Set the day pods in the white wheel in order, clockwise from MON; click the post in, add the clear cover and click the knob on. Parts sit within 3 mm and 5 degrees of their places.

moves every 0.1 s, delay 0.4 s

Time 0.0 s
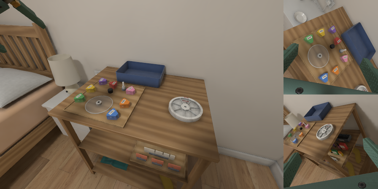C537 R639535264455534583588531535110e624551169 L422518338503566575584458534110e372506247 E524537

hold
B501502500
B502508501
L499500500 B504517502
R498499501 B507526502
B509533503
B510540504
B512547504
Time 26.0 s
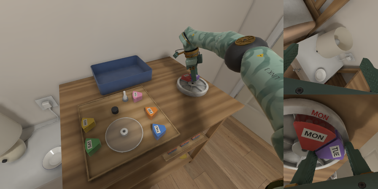C543 R574596389537592484541499591056e569535327 L365515242445566551529458586110e402504145 E475543

R498481499500499501500
R485478492502493505500
R470479485504488508500
R461484480508483511500
R455491479513479514500
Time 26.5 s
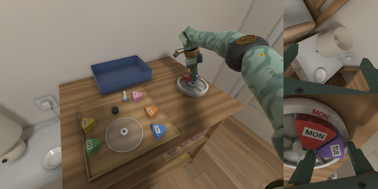C543 R574595389537592484541499591056e569534327 L365515242445566551529458586110e402504145 E475543

R449494477516476516500
R444495475518472517500
R441496473518469514500
R440497470514467509500
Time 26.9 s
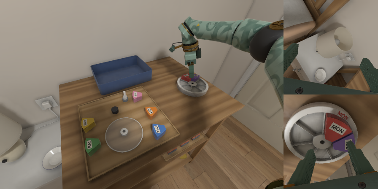C543 R563587384529596496526497597056e582525323 L365516242445566551529458586110e402504145 E475543

R441499469508466503500
R442500468504465498500
R442500466502464495500
R442500465502463494500
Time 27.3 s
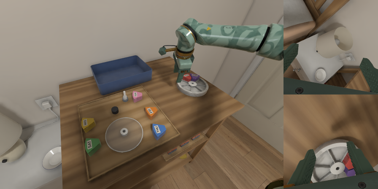C543 R540585373503596527489473596056e597527316 L365515242445566551529458586110e402504145 E475543

R443500466502464494500
R443500467502465494500
R443500466502465494500
R445500465500466493500
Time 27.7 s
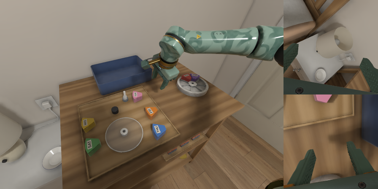C543 R515584360488594532443467575056e590526319 L365515242445566551529458586110e402504145 E475543

R445500464496467491500
R445501464492468488500
R447503464490470486500
R449505464490473487500
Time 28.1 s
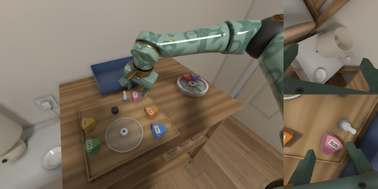C543 R491585345482594528410473535056e572523325 L365516242445566551529458586110e402504145 E475543

R453507467491476490500
R460509473494482494500
R470511480497487497500
R483511489499492500500
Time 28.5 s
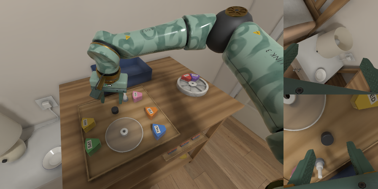C543 R467585330490599511401491491056e545520325 L365516242445566551529458586110e402504145 E475543

R492509495500496501500
R498505499
hold
hold
